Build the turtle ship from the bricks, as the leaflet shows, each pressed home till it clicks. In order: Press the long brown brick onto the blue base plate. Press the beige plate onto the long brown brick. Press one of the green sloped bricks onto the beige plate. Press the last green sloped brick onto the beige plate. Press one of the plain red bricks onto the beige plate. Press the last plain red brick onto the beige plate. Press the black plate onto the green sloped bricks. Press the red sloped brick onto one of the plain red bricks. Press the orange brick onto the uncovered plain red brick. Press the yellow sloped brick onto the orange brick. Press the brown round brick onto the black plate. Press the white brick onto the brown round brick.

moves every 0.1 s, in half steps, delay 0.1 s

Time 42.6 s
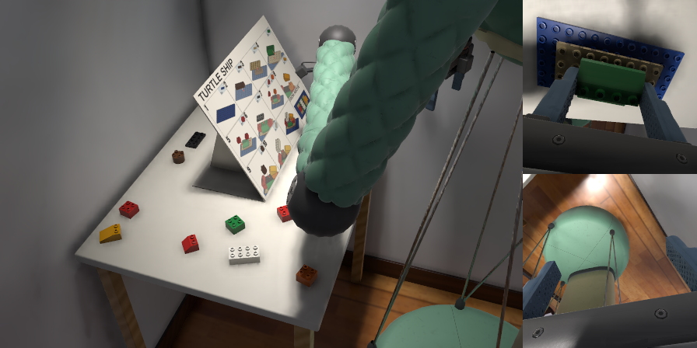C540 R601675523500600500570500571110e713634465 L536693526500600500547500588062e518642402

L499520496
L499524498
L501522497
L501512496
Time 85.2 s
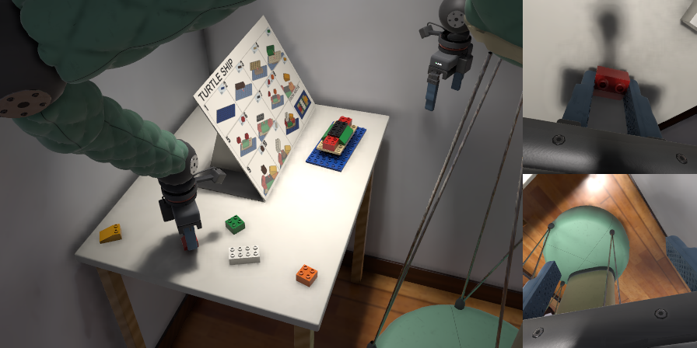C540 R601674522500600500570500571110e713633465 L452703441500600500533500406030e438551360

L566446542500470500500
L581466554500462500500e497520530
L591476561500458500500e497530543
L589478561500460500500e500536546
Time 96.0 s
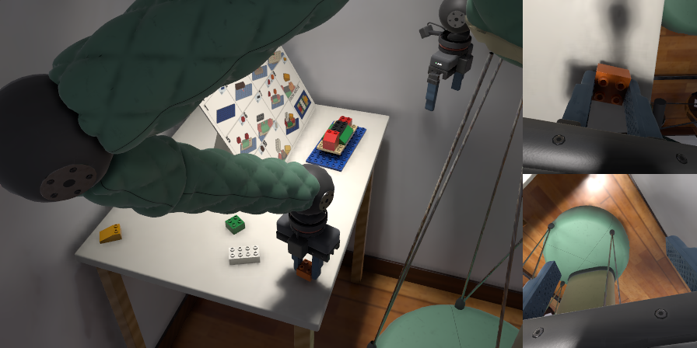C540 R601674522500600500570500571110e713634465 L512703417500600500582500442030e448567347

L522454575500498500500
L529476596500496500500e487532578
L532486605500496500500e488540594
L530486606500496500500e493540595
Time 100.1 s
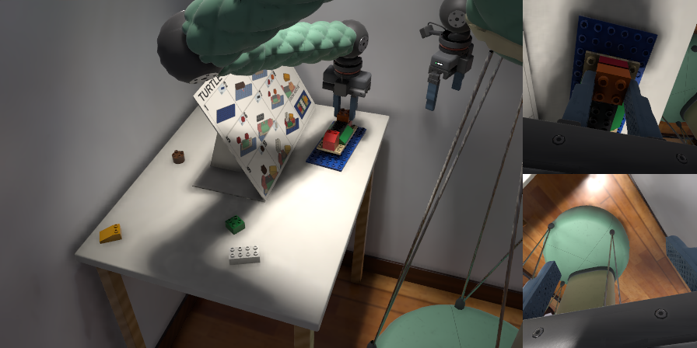C540 R601675523500600500570500571110e713633465 L544694536500600500589500454030e468595446

L501500496
L497500499500498500500
L497506499
L499514498
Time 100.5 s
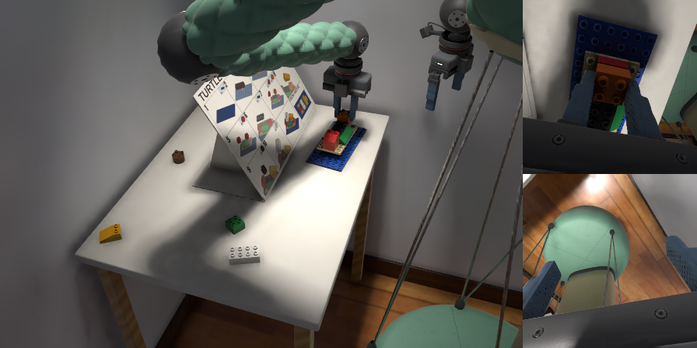C540 R602675522500600500570500571110e713633465 L544695536500600500589500454030e468596446

L499522498
L499526498
hold
L499528498
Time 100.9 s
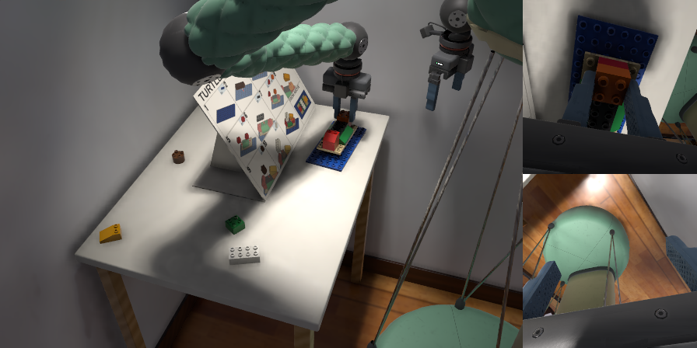C540 R602674522500600500570500571110e713633465 L544695536500600500589500454030e468596446

hold
hold
L499514496
L499502496e499498503
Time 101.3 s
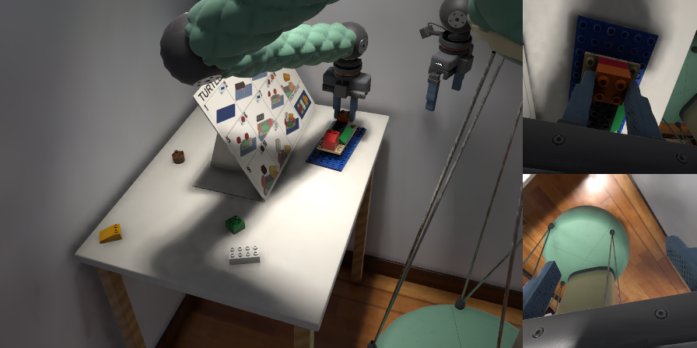C540 R601675522500600500570500571110e712634465 L544695536500600500589500454030e468596446

L501498497e497494503
L501496497501500502515
hold
hold
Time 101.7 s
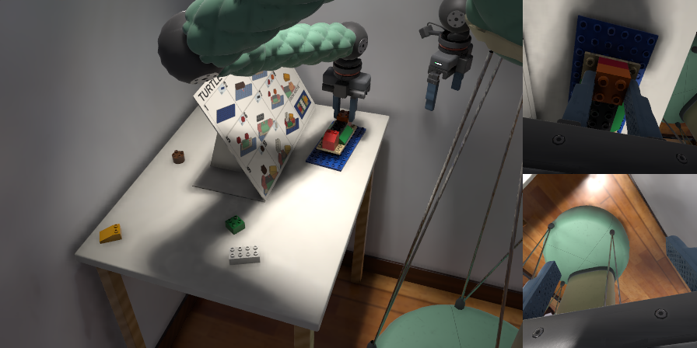C540 R601675523500600500571500571110e713634465 L544695536500600500589500454034e468596447

hold
L499494498
L499480498
L496462493502498499508
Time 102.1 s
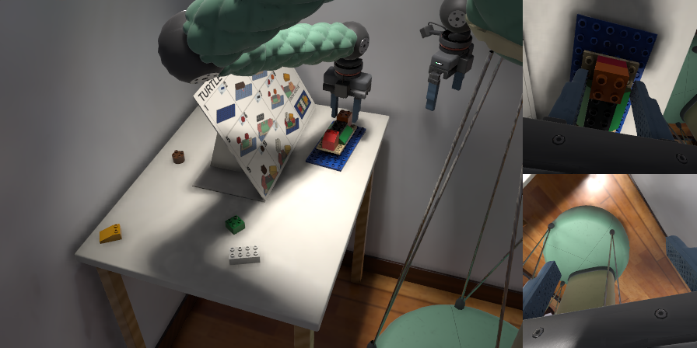C540 R602674522500600500570500571110e713633465 L544694536499600500589500454045e467595447

L480454471502488499500
L463456445500476500500
L451472426499468498500e457490419
L443490414499462498500e461494405
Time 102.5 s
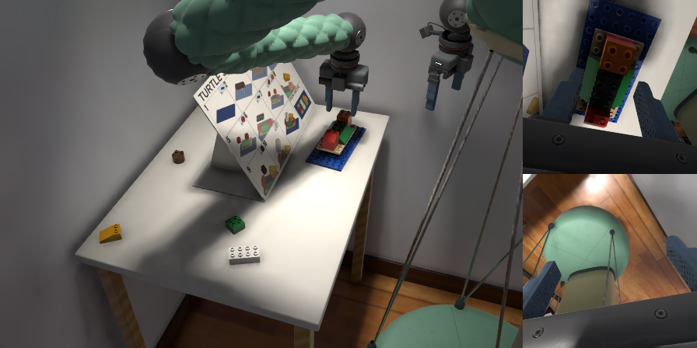C540 R601675523500600500570500571110e713634465 L539686528500600500594500465053e460592435

L437498409500460500500e464496396
L439498410500460500500e470494394
L439500410500460500500e474492393
L439500410500460500500e478488394
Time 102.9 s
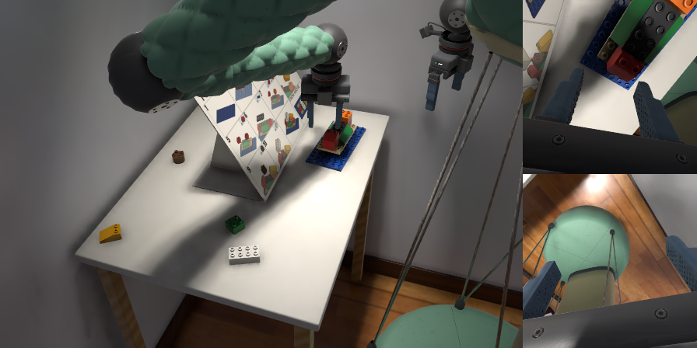C540 R601674522500600500571500571110e713634465 L526685509500600501600500495053e453591411

L442498412500460500500e483486394
L439498410500460500500e486482393
L438498413500460500500e489476394
L436498413498458501500e492472397
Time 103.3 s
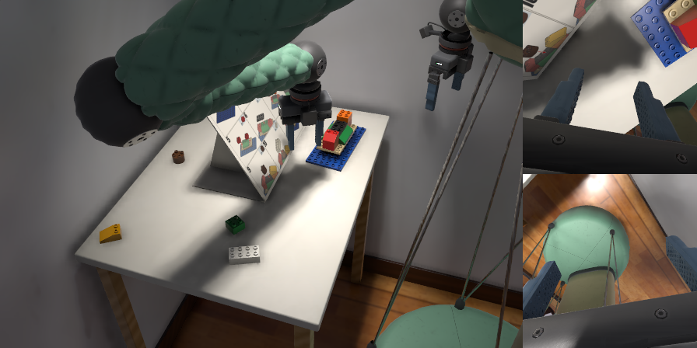C540 R601674522500600500571500571110e713634465 L514685492500600501598500521053e450588393

L430500420498458501500e494470403
L425500425500458500500e495466407
L420498434500458500500e498464415
L414498442500456500500e499464425
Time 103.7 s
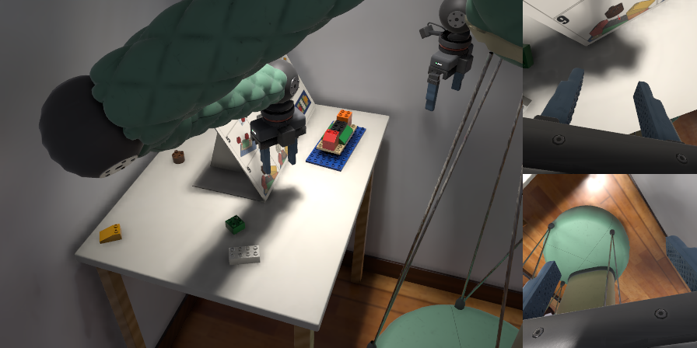C540 R601674522500600500571500571110e713634465 L496685473500600500584500554053e448579366

L408498450500456500500e498462435
L403496460501458502500
L399496468500458500500
L397498474500458500500
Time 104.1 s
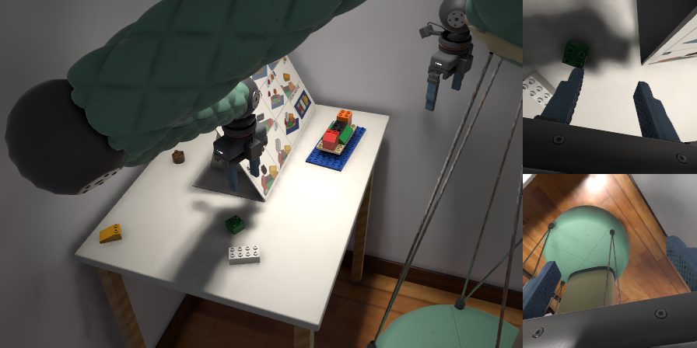C540 R601674522500600500571500571110e713634465 L476685463500600500563500578053e448572354

L396498479500458500500
L395498481498460501500
L395496481499460503500e495482491
L393498482501460502500e494482494
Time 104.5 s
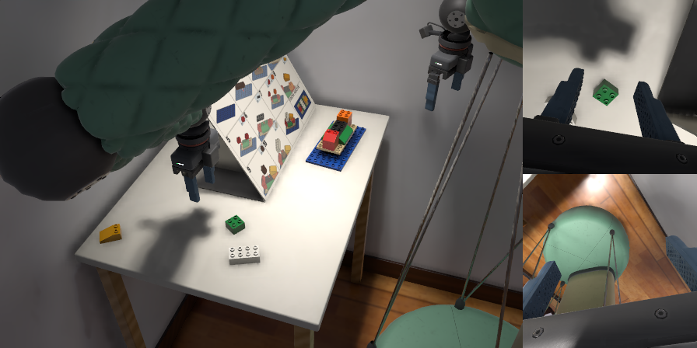C540 R601674522500600500570500571110e713634465 L453686458501600500537500593053e448567349

L396502483501460502500
L400508482500460500500
L398514483500458500500
L400520482501460502500
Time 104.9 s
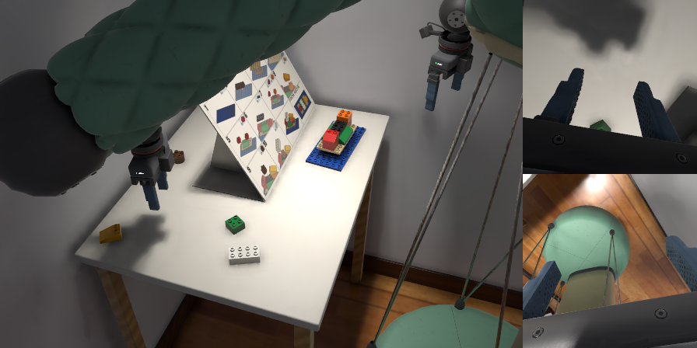C540 R601674522500600500570500571110e713634465 L433687455500600500511500599053e447566349

L402524483501460502500
L411526485500464500500e497516528
L440528490500476500500
L467528494499486503500
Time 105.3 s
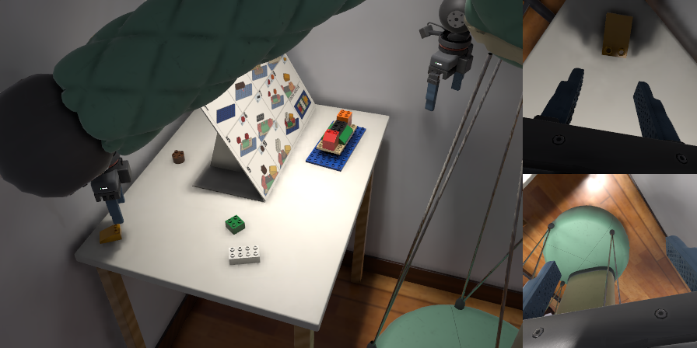C540 R601674522500600500571500571110e713634465 L412693452501600500482500598053e447569352

L491518499
hold
L502496499
hold
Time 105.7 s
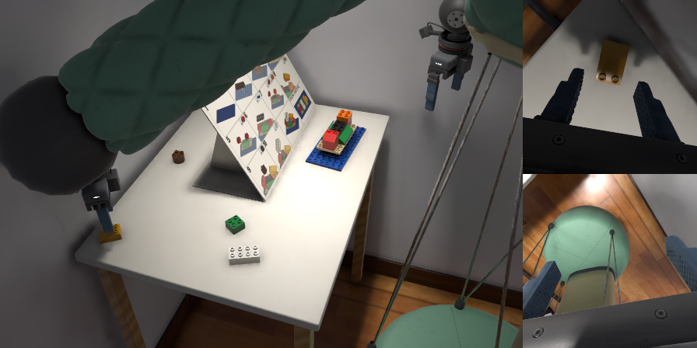C540 R601674522500600500570500571110e713633465 L407697451500600500475500597053e447571354

hold
hold
L503496501
L505496503
hold
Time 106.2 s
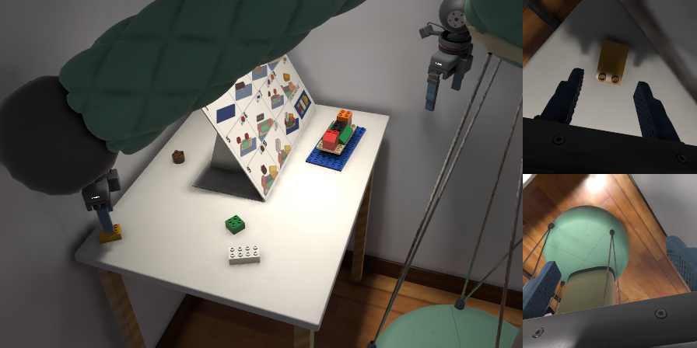C540 R601674522500600500570500571110e713634465 L407697451500600500476500597053e447571355

hold
hold
L500508500
L499520498
L502532499
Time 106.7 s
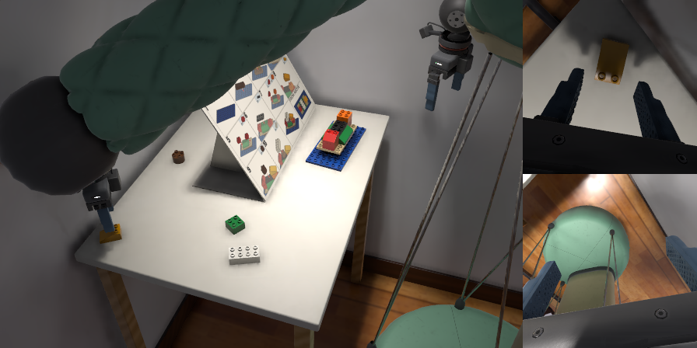C540 R601674522500600500571500571110e713634465 L407699451500600500476500597053e448573356

L503538501
L503534501
L502522499500500500460
L502510499500500500460
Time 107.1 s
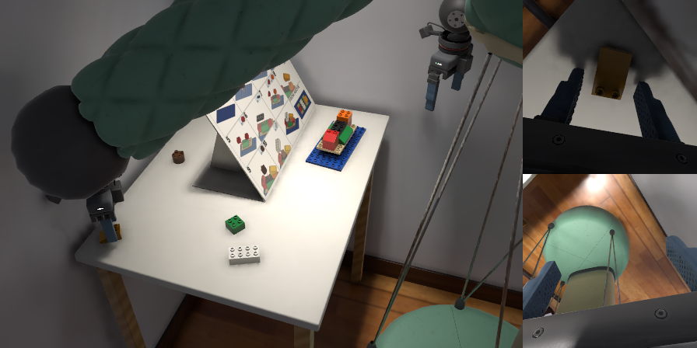C540 R601674522500600500570500571110e713634465 L407707451500600500476500597053e449577359

L502500499501500502460
L502496499501500502460
L502496499500500500469
hold
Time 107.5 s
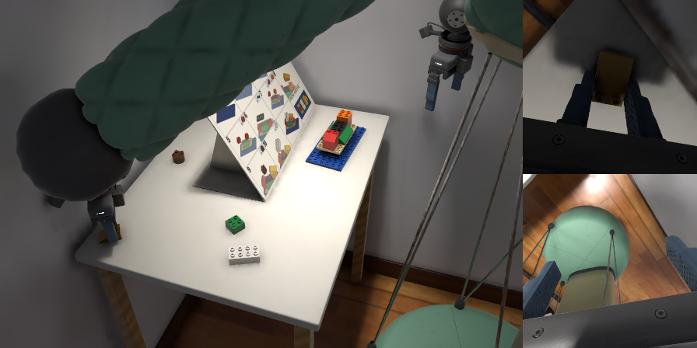C540 R601674522500600500570500571110e713634465 L407708451500600500476500597030e449577359

L503494501
L503476501
L506456500500502500500e491476490
L525436505500508500500
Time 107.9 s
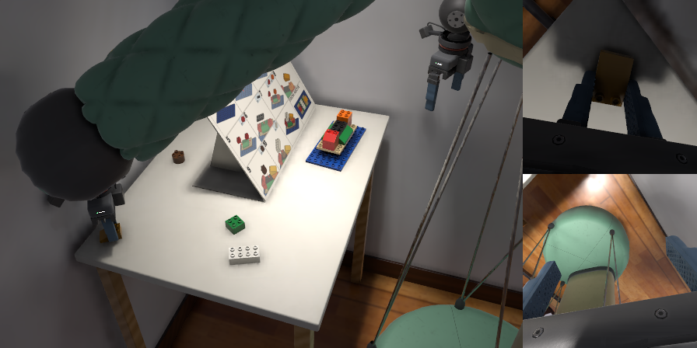C540 R601674522500600500570500571110e713634465 L407705451500600500476500597030e448574357

L547426510500518500500
L575434516500530500500
L594452518500536500500
L604462523500540500500
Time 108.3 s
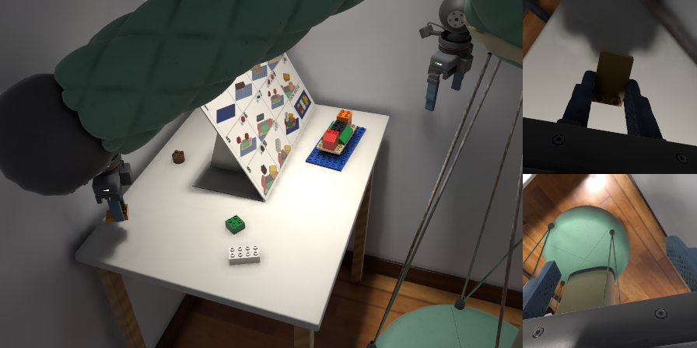C540 R601674522500600500571500571110e713634465 L419692454499600500492500600030e447568351

L604462523499542498500e497488497
L602462522499540498500e494488502
L602460524500540500500
L607460524500542500500
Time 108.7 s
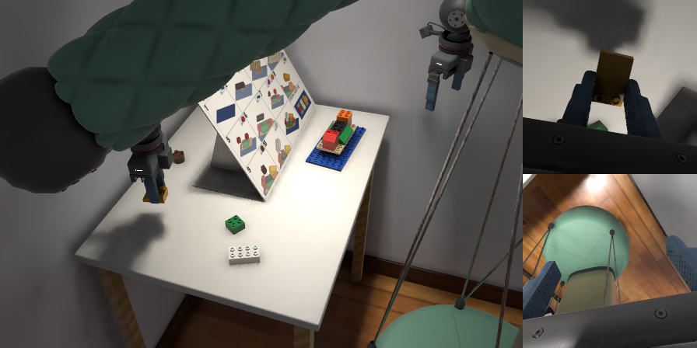C540 R601675522500600500570500571110e713634465 L441684458500600500522500597030e447566350

L602462522499540498500
L604462523499540498500
L603462526500540500500e493504523
L602466530500542500500
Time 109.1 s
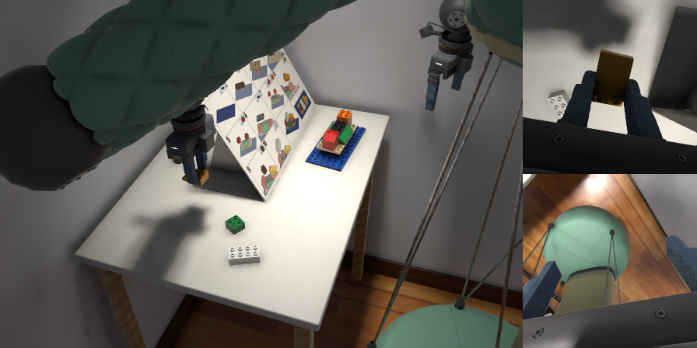C540 R601674522500600500570500571110e713634465 L463676463500600500551500586030e446566352

L600470537500544500500
L601476545500544500500
L596484551498542501500
L595490560500544500500e494534586
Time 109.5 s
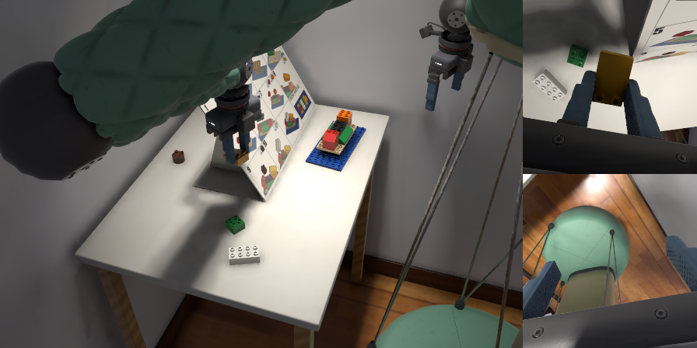C540 R601674522500600500570500571110e713634465 L484671472500600501576500565030e445572363

L589494566500544500500e495532594
L580500573500542500500e500534599
L577506576500540500500e507536605
L575508581500540500500e510534608
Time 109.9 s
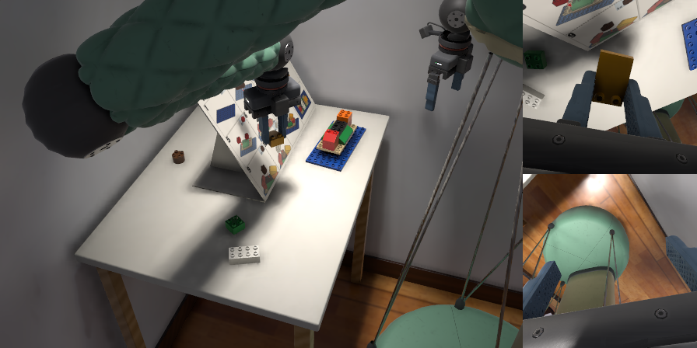C540 R601674522500600500570500571110e713634465 L502671487500600500593500538030e445579384

L575512583500542500500e514534615
L575512581500542500500e518528614
L573512583500540500500
L573514583500540500500
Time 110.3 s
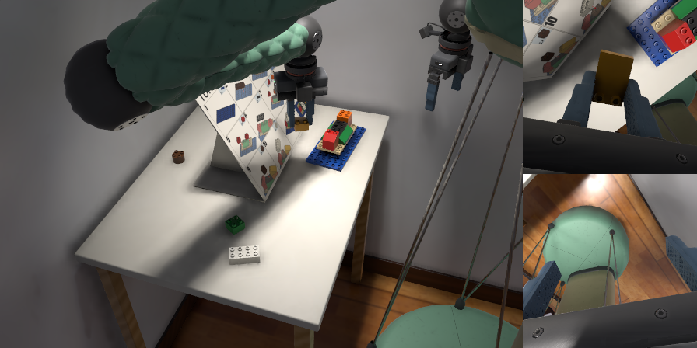C540 R601674522500600500570500571110e713634465 L518674504500600500600500507030e449586409

L572518580500540500500
L570520578502540499500e535514608
L567522577502540499500
L569526576500540500500
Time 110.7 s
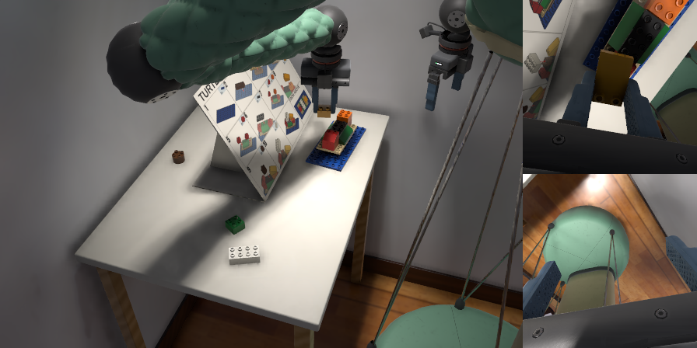C540 R601675522500600500570500571110e713633465 L533679522500600500597500477030e457590432

L563528570500536500500
L545530548502526499500
L523528524503514501500
L509518508e512504517
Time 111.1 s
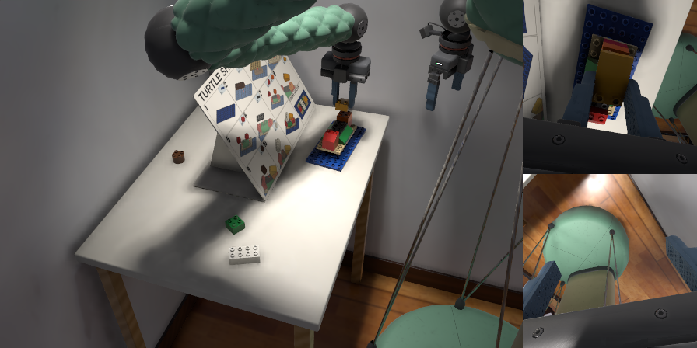C540 R602675523500600500570500571110e713633465 L544685535500600500590500455030e465593446

L502504499
hold
hold
hold
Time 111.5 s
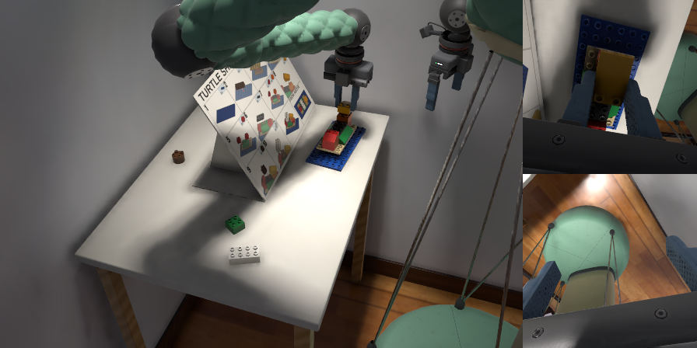C540 R601675522500600500571500571110e713633465 L545687536500600500589501454030e466593447

hold
L499498496
L498498494
hold
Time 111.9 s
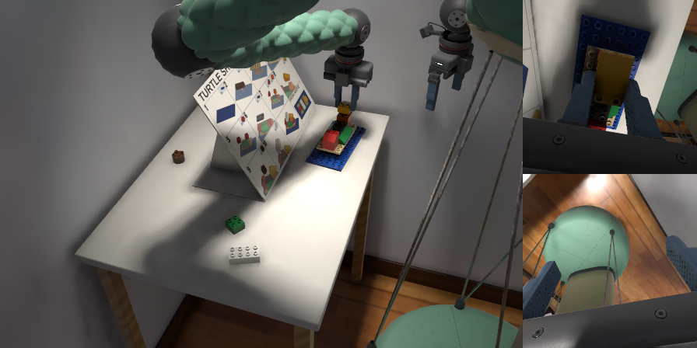C540 R602675523500600500571500571110e713633465 L545687536500600500589501454030e466593447

hold
hold
L500502500
L501508502
L501508502
